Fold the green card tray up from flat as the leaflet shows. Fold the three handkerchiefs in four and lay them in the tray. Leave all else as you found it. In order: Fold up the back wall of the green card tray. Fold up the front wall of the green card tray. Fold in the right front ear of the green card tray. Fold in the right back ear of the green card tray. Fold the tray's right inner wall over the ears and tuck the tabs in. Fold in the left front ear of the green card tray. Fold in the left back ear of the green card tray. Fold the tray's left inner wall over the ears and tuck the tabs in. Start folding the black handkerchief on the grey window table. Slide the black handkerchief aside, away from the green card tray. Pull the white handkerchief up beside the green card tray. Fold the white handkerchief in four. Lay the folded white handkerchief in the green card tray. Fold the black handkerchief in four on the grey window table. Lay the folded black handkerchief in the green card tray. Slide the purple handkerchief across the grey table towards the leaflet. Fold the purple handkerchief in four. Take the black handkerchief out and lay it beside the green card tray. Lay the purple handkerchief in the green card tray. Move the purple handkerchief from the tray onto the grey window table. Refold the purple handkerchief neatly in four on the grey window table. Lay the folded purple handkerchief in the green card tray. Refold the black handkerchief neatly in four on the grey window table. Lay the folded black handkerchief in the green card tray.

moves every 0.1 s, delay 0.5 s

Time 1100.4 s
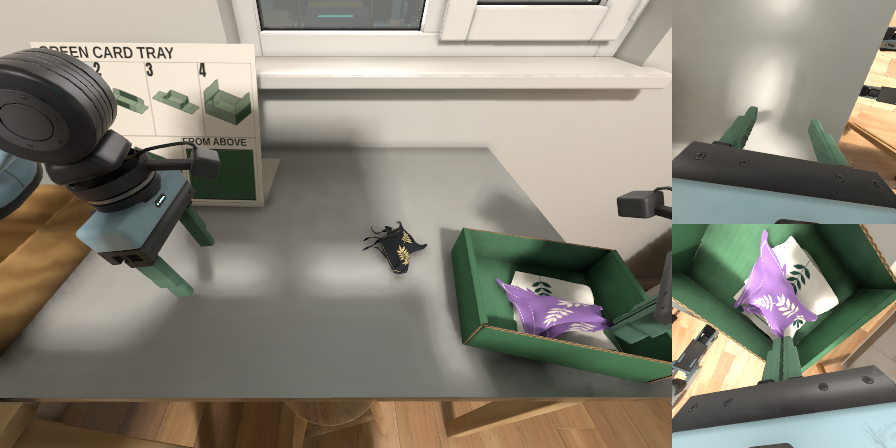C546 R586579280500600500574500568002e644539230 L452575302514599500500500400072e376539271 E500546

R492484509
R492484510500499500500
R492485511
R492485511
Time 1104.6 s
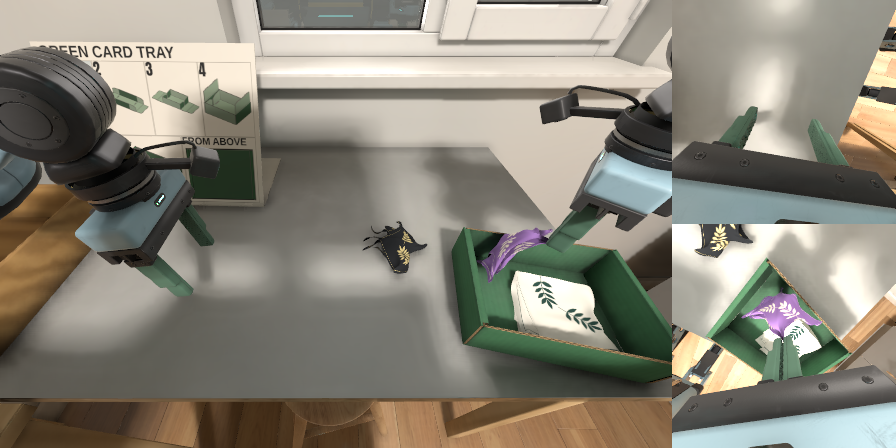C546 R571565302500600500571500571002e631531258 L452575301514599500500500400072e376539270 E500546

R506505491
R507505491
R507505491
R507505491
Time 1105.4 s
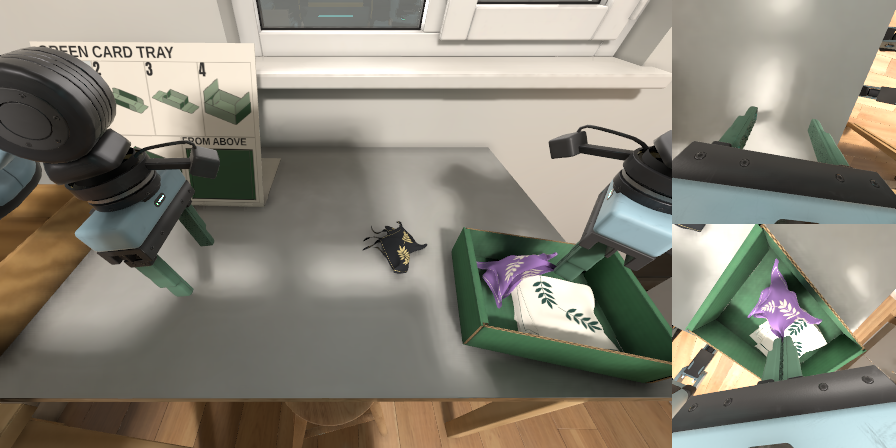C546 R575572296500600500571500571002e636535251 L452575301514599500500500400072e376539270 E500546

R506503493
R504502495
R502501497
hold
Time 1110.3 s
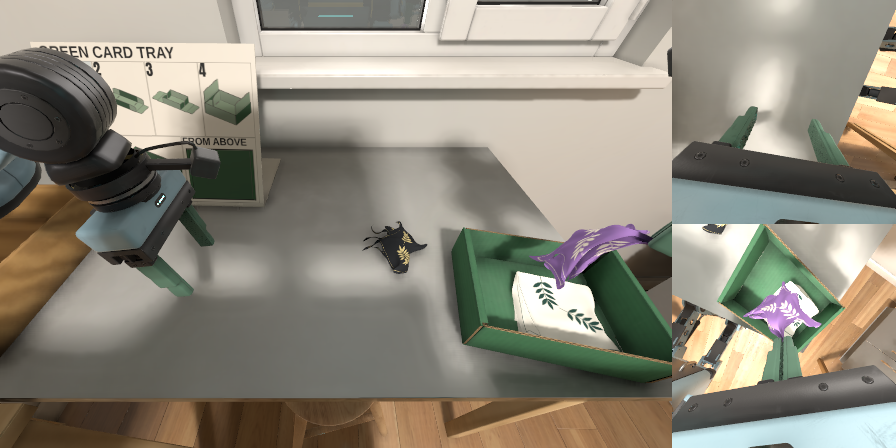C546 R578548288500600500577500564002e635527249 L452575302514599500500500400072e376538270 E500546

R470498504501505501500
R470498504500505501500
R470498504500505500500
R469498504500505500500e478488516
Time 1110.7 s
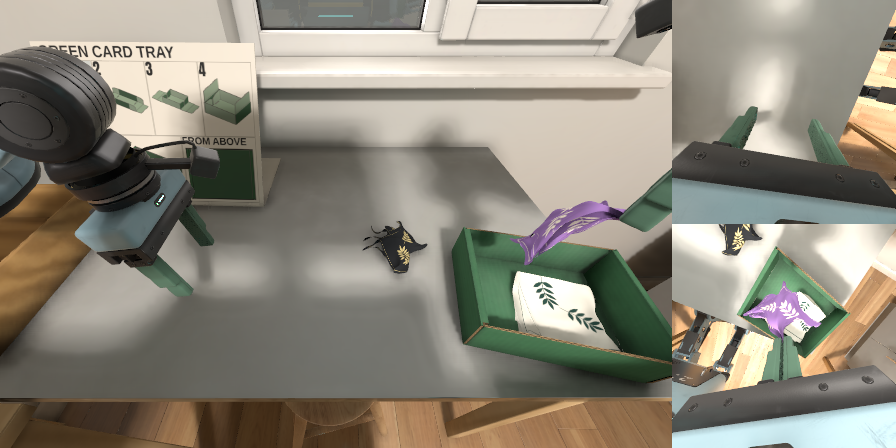C546 R568543291500600500581500559002e629520258 L452575301514599500500500400072e376538270 E500546

R469498504500505500500e478487514
R470499503500506501500
R470501502500508501500
R470502501500509500500
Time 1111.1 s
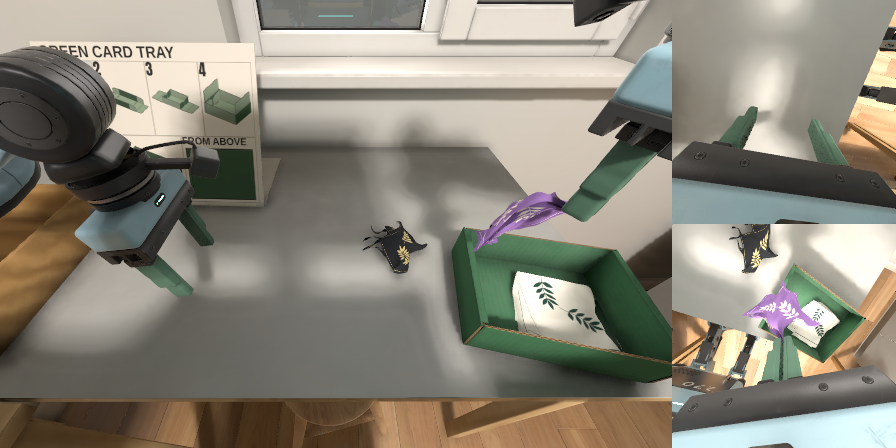C546 R555541293500600500585500553002e620516266 L452575301514599500500500400072e376538270 E500546

R469502501500509500500
R469502501501509500500
R470502501501510500500e477490508
R470502501500510501500e476490507
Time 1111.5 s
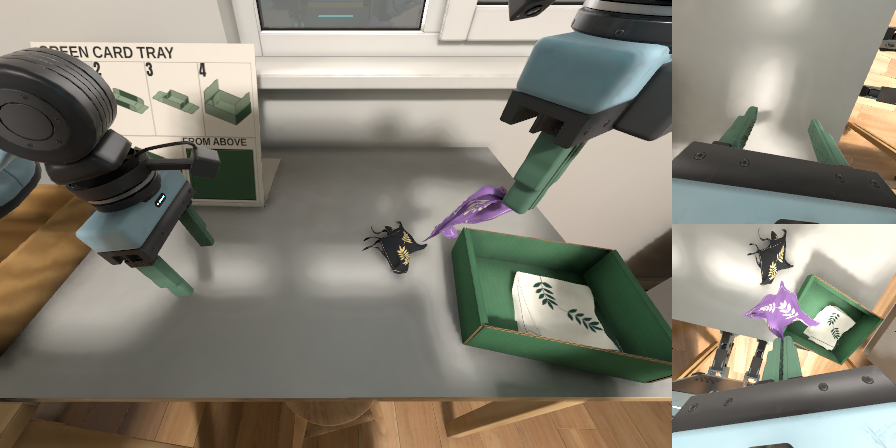C546 R541541295500600500589500546002e611512273 L452575302514599500500500400072e376538270 E500546

R470503501500509501500
R470503500500509500500
R469503500500510500500
R469502501500510501500
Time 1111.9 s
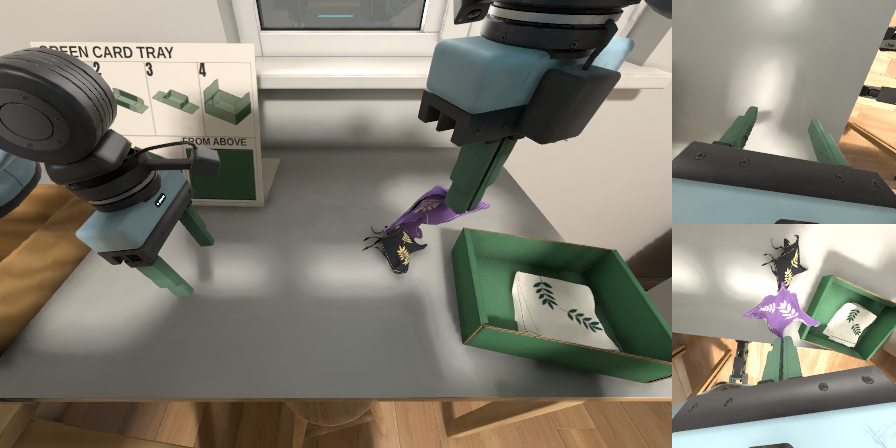C546 R528542295500600500594500533002e600508279 L452575302514599500500500400072e376538270 E500546

R470502501501509501500
R471503501501509500500e472492502
R476502501500507500500
R482501500500505500500
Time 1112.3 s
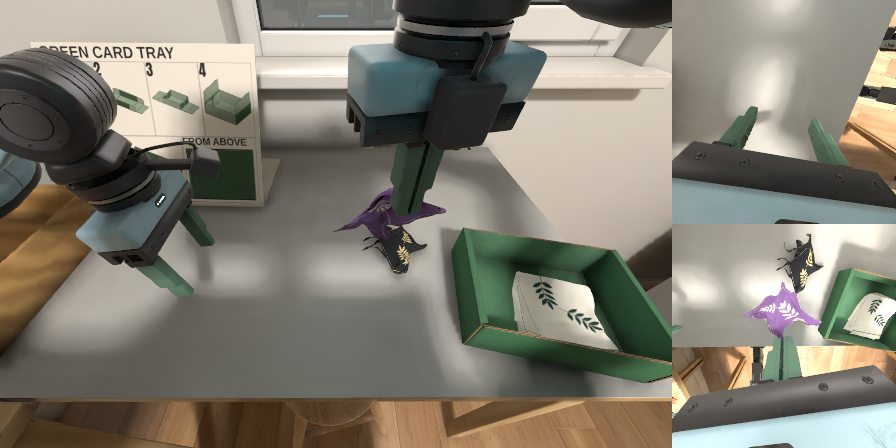C546 R515543296500600500598500519002e589505282 L452575302514599500500500400072e376538270 E500546

R492501500500503501500
hold
hold
R500500500
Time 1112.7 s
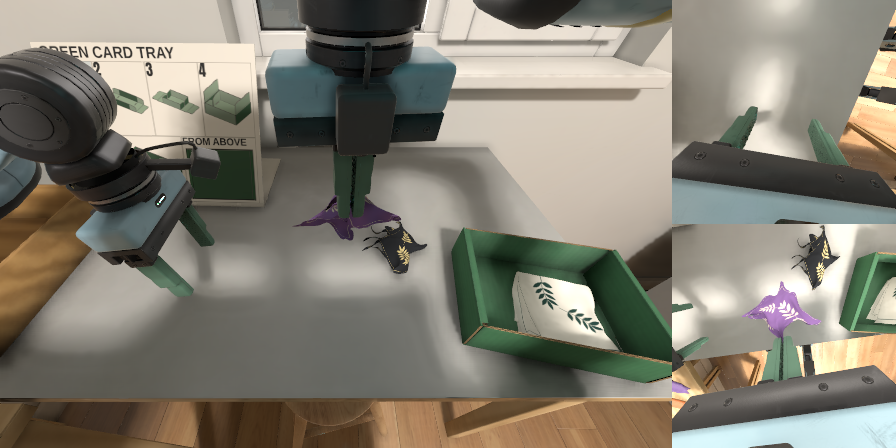C546 R503544296500600500600500507002e577502284 L452575302514599500500500400072e376538270 E500546

hold
hold
hold
hold
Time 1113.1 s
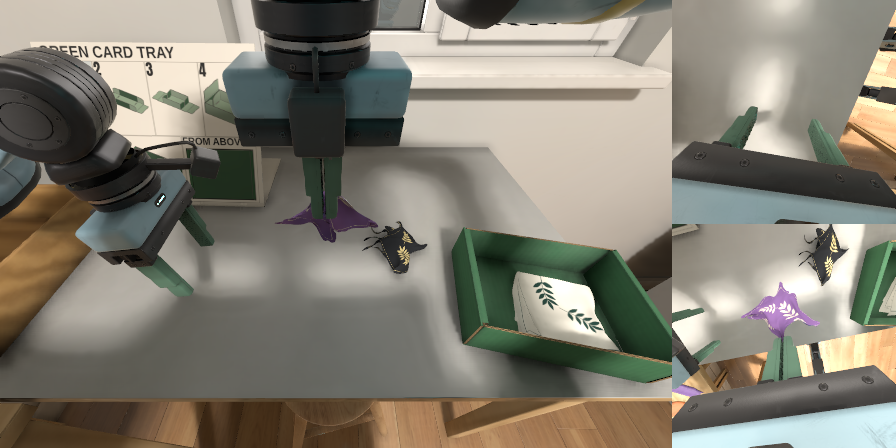C546 R497544296500600500600500500002e572502284 L452575302514599500500500400072e376538270 E500546

hold
hold
hold
hold
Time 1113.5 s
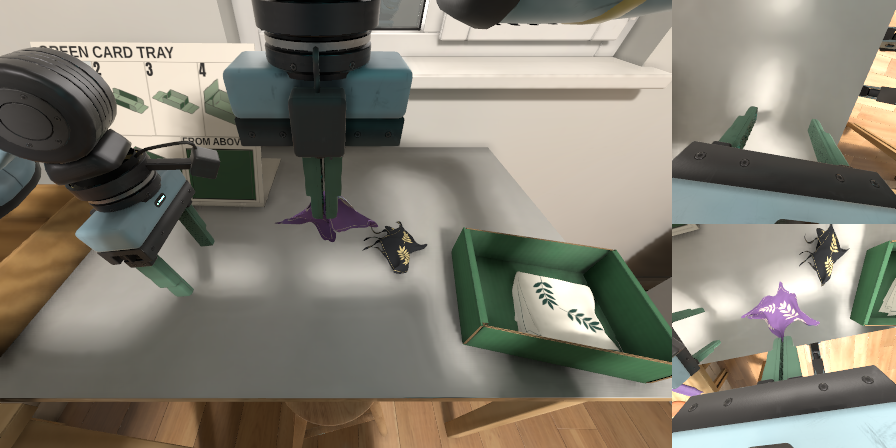C546 R497544296500600500600500500002e572502284 L452575302514599500500500400072e376538270 E500546

hold
hold
hold
hold
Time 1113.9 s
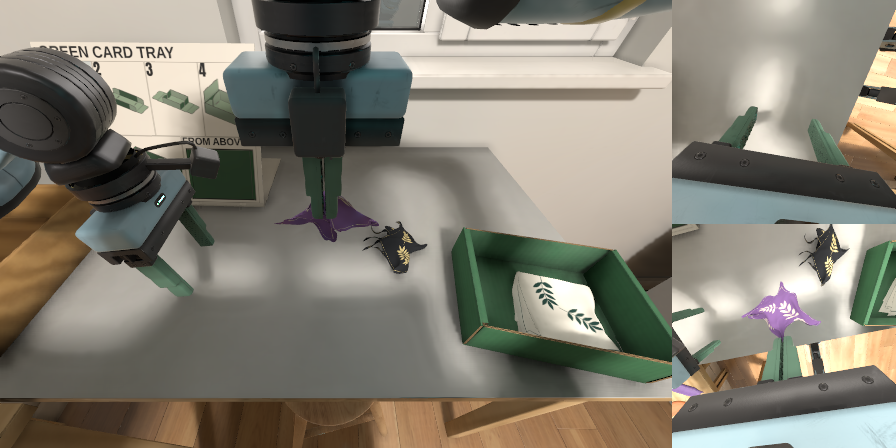C546 R497544296500600500600500500002e572502285 L452575302514599500500500400072e376538270 E500546

hold
hold
hold
hold
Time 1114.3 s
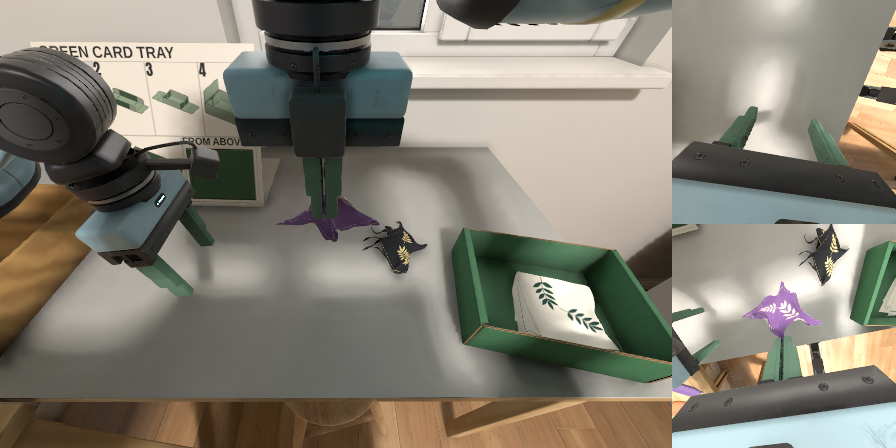C546 R497544296500600500600500500002e572502285 L452575302514599500500500400072e376538270 E500546

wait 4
R498501499498502500500 L499499500
R496502498497504501500 L497499499500500499500
R493503498495506502500 L495498499500500498500
R491503497493508503500 L495497498500500497500
R491503497493508503500 L495497498500499497500
R491503497493508503500 L494498498500500497500
R491503496493509503500 L494498498500500497500
R491504496493509503500 L494497498500500498500
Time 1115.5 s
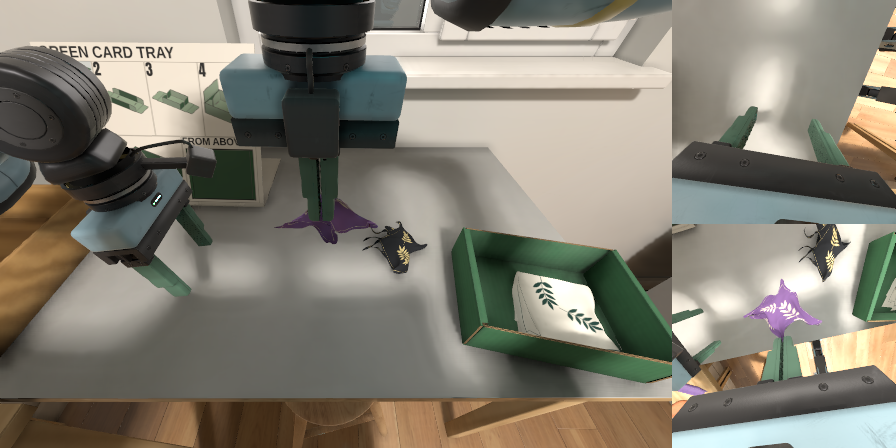C546 R496545296499600497600501496002e572502285 L451575301515599500500500400072e375538270 E500546

R490503497493508503500 L495497498500500498500
R490503497492508504500 L495497498500500497500
R491503497493508504500 L494497498500500497500
R491503497493508503500 L494497498500500497500
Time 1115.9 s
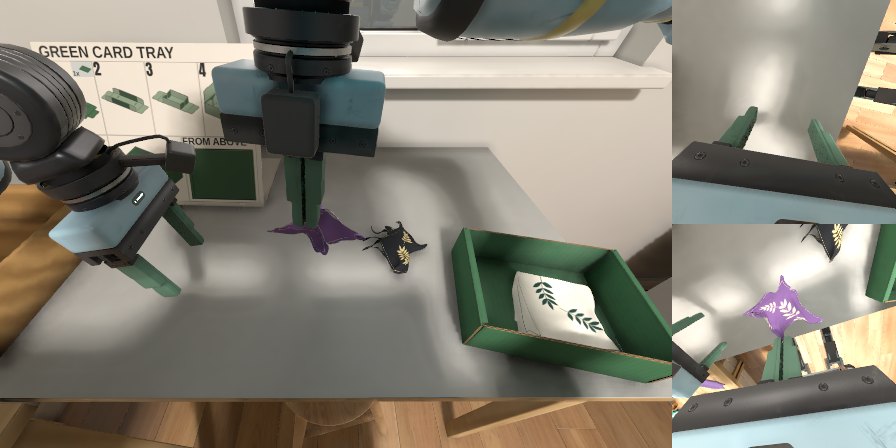C546 R492546294493599487599505484002e570505286 L449574301519598500500500400072e372539266 E500546

R490503497493509503500e499504502 L494497498500500497500
R490503497493509503500e499504502 L495497498500500497500
R491503497493508503500e500505502 L495497498500500498500
R491503497492508503500 L494498498500500498500
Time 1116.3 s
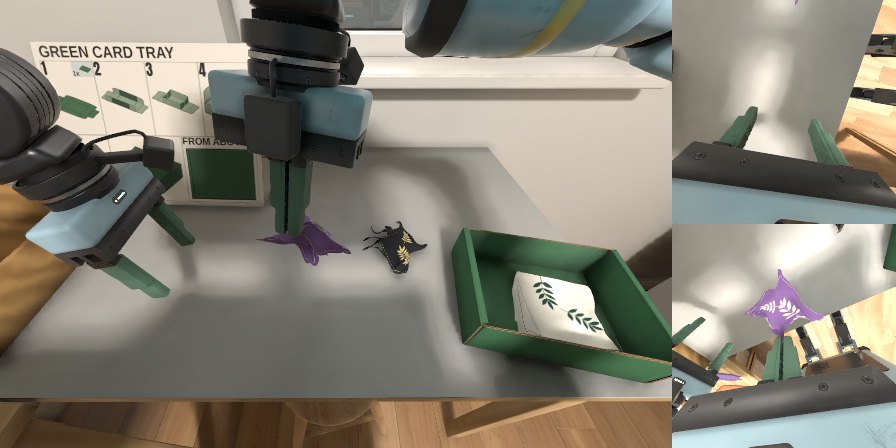C546 R488547293487597478596506472002e569508288 L447573300523597500500500400072e369539263 E500546

R490503497492508503500 L494497498500500497500
R490503497493508503500 L494497498500500497500
R490503497493508503500 L494497498500500497500
R490503498493509504500 L495497498500500497500
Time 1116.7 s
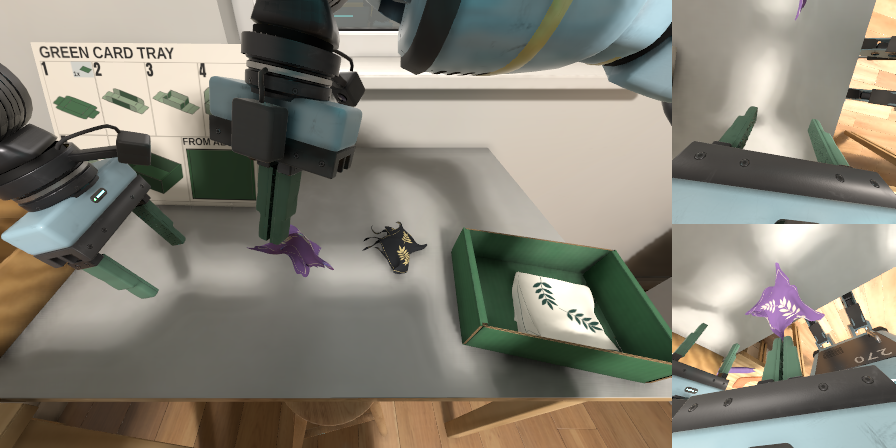C546 R484549292479593469590507458002e569511289 L444571299527596500500500400072e367540259 E500546

R490503498493509504500 L495497498500500497500
R491502497493508503500 L494497498500500498500
R491502497493508503500 L494497498500500498500
R491502498493508503500 L494497498500500497500
